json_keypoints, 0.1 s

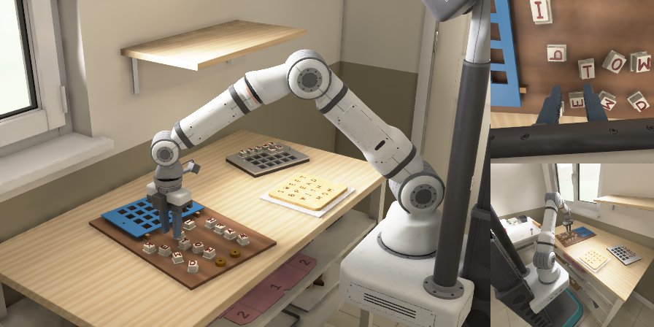R 551 360 62, 0 -1 -100, -100 4 0, 29. Base. Camera -370 1370 834, 52 -76 -40, -82 -57 0
{"arm": {"points": [550.9, 361.3, 182.0, 575.7, 359.3, 62.1, 526.9, 361.1, 61.9]}, "base": [0.0, 0.0, 0.000]}

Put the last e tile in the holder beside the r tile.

{"arm": {"points": [546.9, 388.6, 174.7, 571.1, 387.7, 54.7, 522.3, 389.1, 54.8]}}
